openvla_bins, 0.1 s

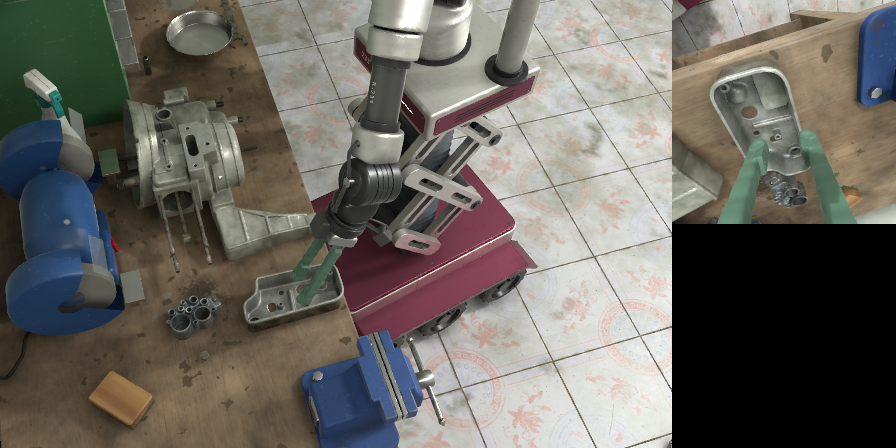R -57 106 1331, -42 66 62, 24 74 -62, 34. Camera 1244, 3 -56 -83

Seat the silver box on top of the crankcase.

125 123 131 129 127 124 90
